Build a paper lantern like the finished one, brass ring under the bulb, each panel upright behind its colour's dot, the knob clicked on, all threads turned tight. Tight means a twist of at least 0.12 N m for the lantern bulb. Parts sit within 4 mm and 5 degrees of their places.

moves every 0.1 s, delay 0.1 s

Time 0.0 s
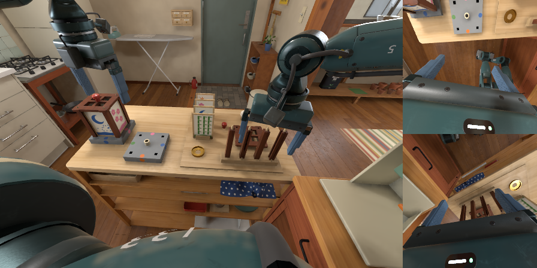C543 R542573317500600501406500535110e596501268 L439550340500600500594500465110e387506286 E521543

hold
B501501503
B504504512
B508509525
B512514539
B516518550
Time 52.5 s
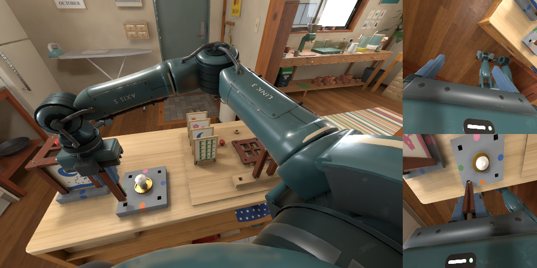C540 R438593308500600500598500521020e508526333 L375551240500600500581500558110e390506167 E465540

hold
hold
hold
R500502500
R501504499
R501505499
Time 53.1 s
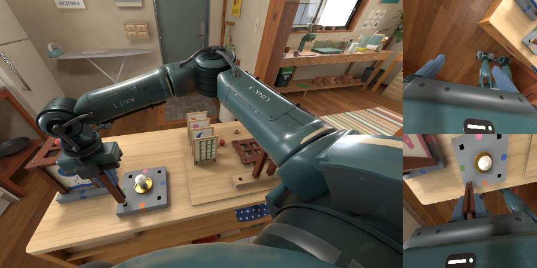C540 R437594308499600500598501521020e508527333 L375551240500600500581500558110e390507167 E465540

R500506500
R500506500499500500500
R500506500
R500506500
R500506500
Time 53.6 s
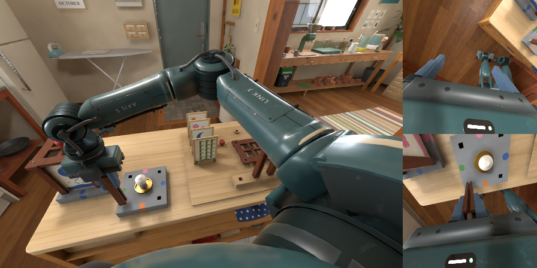C540 R437597308499600499598501521020e507529333 L375551240500600500581500558110e390507167 E465540

R500506500
R500506500
R500506500
R500506500
R500504500
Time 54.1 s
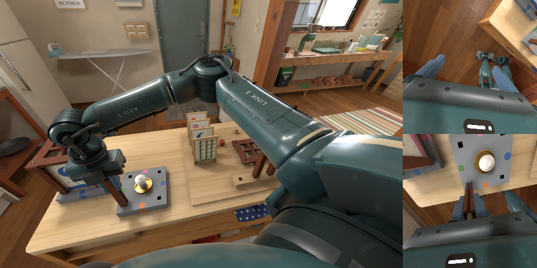C540 R437601308499600499598501521020e507531333 L375551240500600500581500558110e390507167 E465540

R500502500
hold
hold
R500500500
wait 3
R500500500500500500512
hold
hold
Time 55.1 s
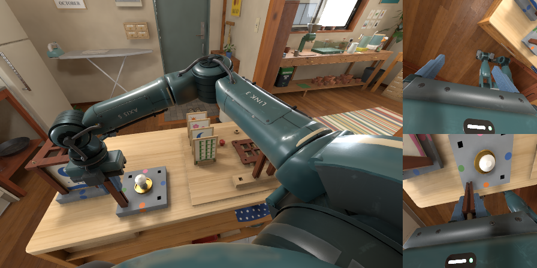C540 R437601308499600499598501521028e507531333 L375551240500600500581500558110e390506167 E465540

hold
R500496500
R500486500
R500472500
R500457500
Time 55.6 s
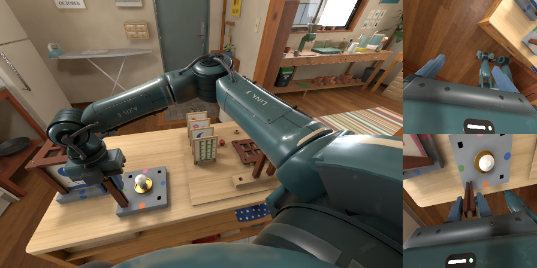C540 R437597308499600499598501521032e508528333 L375551240500600500581500558110e390507167 E465540

R502447500
R505443501
R513448503
R528462505
R543476508500500500503
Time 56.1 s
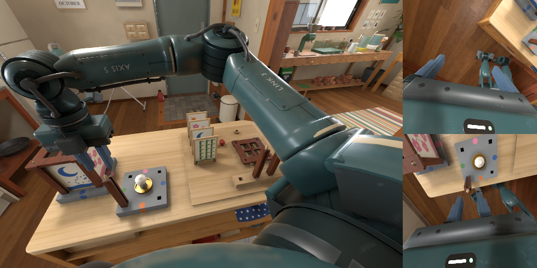C540 R440572308499600499598501521032e512517332 L375551240500600500581500558110e390506167 E465540

R554488511
R561494513
R564498514
R564499515500500499500
R563500517e566508500
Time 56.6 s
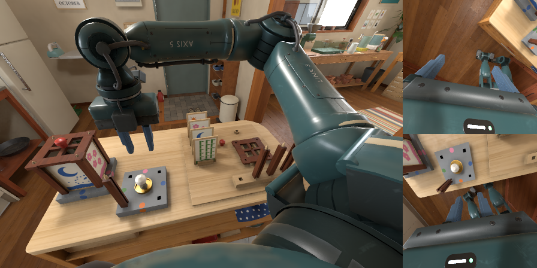C540 R472565315498600500598502521035e547516339 L375551240500600500581500558110e390507167 E465540

R563501517500500499503e567511494
R564503516e567515488
R564504515
R565505515
R564507515
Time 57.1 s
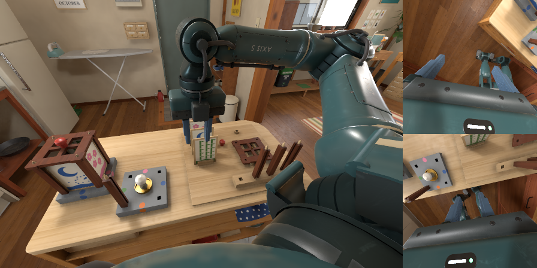C540 R505566323499600500598501521038e582525332 L375551240500600500581500558110e390507167 E465540

R563510514
R562513514
R561518515
R557522515
R551522513500500498500
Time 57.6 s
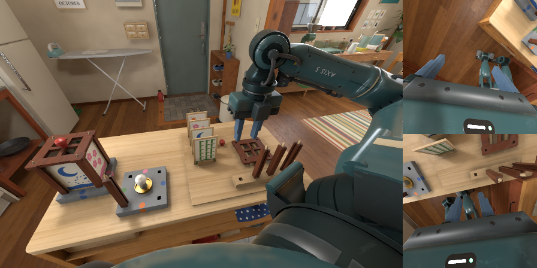C540 R534571330498600500598501521038e605539315 L375551240500600500581500558110e390507167 E465540

R541520511e519520466
R527517507
R514513505
R506507502
hold
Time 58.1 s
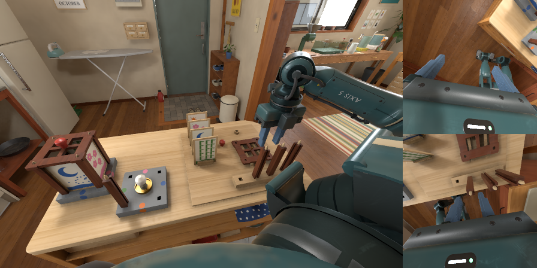C540 R553582335500600500598500521038e615548299 L375551240500600500581500558110e390507167 E465540

hold
R499512501500500500497
R499524501500501500494
R500533500
R500535500
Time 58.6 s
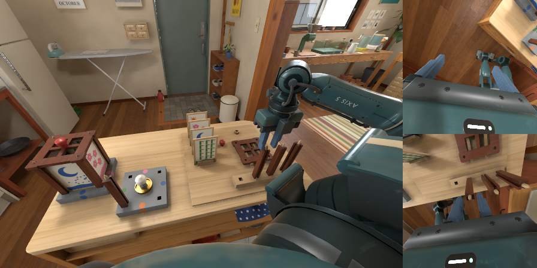C540 R552588335500600500598500520032e616548297 L375551240500600500581500558110e390507167 E465540

R500531500
R500524500
R500514500
hold
R500500500
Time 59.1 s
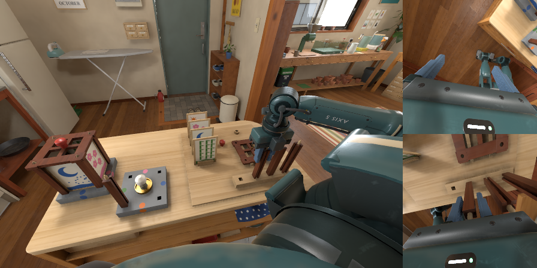C540 R552601335500600500598500520032e616548296 L375551240500600500581500558110e390507167 E465540

R500499500500500500483
hold
hold
R500500500
hold
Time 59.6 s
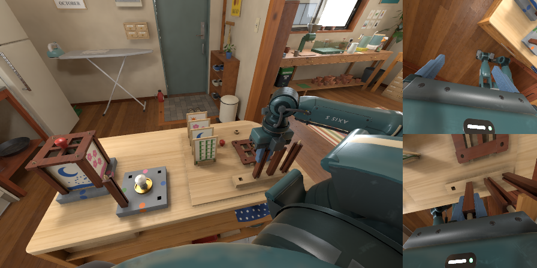C540 R552601335500600500598500520020e616548296 L375551240500600500581500558110e390507167 E465540

hold
R500488500500500500493e499504501
R499474500500500500504e497504504
R495460500e496500510
R490453500e493494518
R476458500
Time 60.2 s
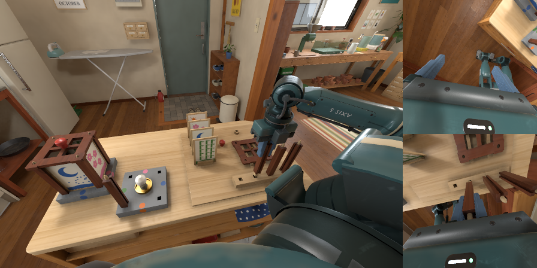C540 R552591335500600500598500520020e615549297 L375551240500600500581500558110e390507167 E465540

R460468501
R445480502
R437489501
R433497501
R432501501e445475543
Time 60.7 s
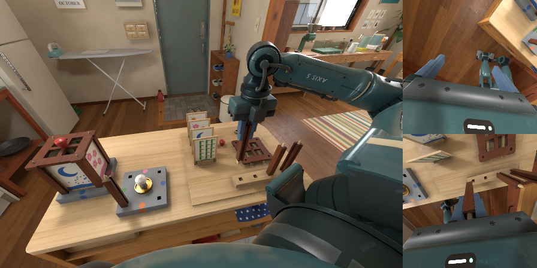C540 R526575336501600500598499520020e595534325 L375551240500600500581500558110e390506167 E465540

R432504501e440477537
R432505501501500501500e439479530
R432506500
R432506501
R431507501
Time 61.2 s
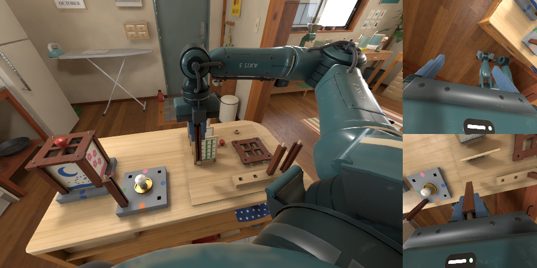C540 R491577336501600500598499520020e562525340 L375551240500600500581500558110e390506167 E465540

R432507501
R431507501
R432507501
R434512501501499501500
R437517500
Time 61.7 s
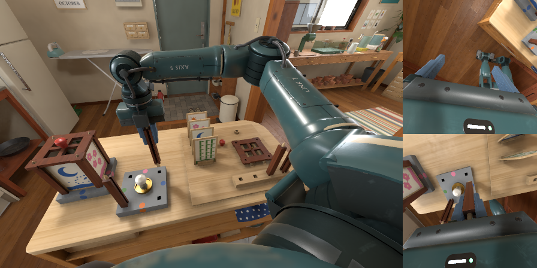C540 R455581335501600500598499520020e526526340 L375551240500600500581500558110e390506167 E465540

R445522499
R456524499
R473524501
R487521502
R497513503
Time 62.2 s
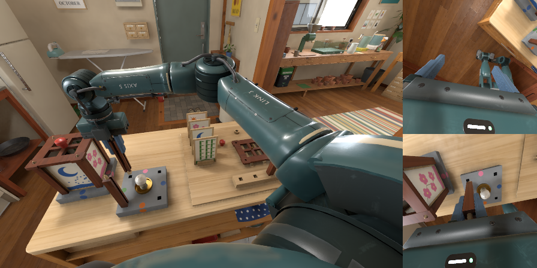C540 R432592334500600500598500521020e507533333 L375551240500600500581500558110e390506167 E465540

R500505501500500501500
R500500501
hold
hold
R500502500
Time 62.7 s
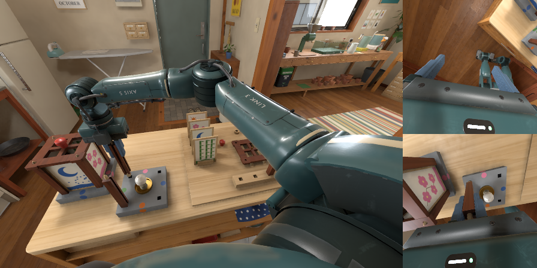C540 R432594335499600500598501521020e507533333 L375551240500600500581500558110e390507167 E465540

R501504500
R501506501
R500506501
R500506500
R500506500
